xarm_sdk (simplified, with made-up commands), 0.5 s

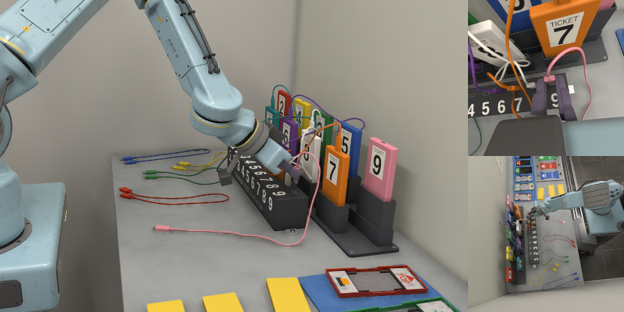R 598 57 910, 77 0 -64, 0 -100 0, 14. Base. Camera 254 -732 1212, 27 91 -31, 96 -27 3
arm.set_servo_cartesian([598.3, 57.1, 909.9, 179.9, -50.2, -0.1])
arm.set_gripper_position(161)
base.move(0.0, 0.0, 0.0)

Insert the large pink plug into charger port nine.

arm.set_servo_cartesian([598.3, 56.0, 903.1, 180.2, -50.2, -0.4])
arm.set_gripper_position(0)
